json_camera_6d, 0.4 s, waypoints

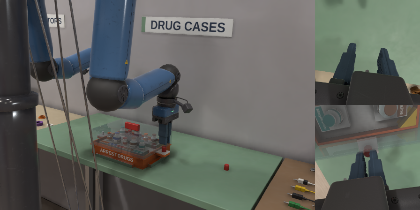R 24 120 1056, -5 97 23, 53 -17 83, 9. L -260 -16 1400, -5 97 24, -53 18 -83, 38. Base. Camera 449, 5 -97 -23
{"right": {"position": [0.024, 0.120, 1.056], "rotation": [-0.848, -0.165, 0.503, 0.527, -0.173, 0.832], "gripper": 0.009}, "left": {"position": [-0.260, -0.016, 1.400], "rotation": [0.846, 0.170, -0.505, -0.530, 0.180, -0.829], "gripper": 0.038}, "base": [0.000, 0.000, 0.000]}

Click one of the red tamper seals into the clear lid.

{"right": {"position": [0.024, 0.123, 1.057], "rotation": [-0.848, -0.165, 0.503, 0.527, -0.174, 0.832], "gripper": 0.000}, "left": {"position": [-0.260, -0.015, 1.400], "rotation": [0.847, 0.170, -0.505, -0.530, 0.181, -0.828], "gripper": 0.038}, "base": [0.000, 0.000, 0.000]}
